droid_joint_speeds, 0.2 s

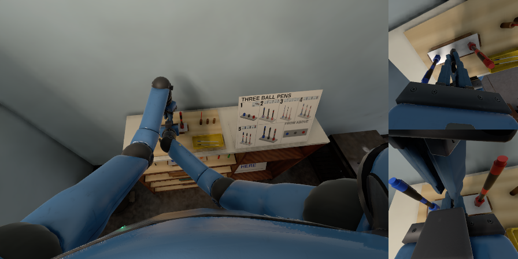R joints -37 18 64 -53 -41 66, 635 61 85, 87 0 -50, -1 -100 0, 10. L joints -16 39 60 0 -98 163, 633 62 136, 0 0 -100, -53 -85 0, 17. Torso joints 808. Base. Camera 98 -9 859, 52 -7 -85, -13 -99 0

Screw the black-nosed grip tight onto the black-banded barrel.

[0.00, 0.00, 0.00, 0.00, 0.00, 0.00, 1.00, 0.00, 0.01, 0.00, 0.00, -0.01, 0.02, 1.00, 0.000, 0.000, 0.000, 0.00]
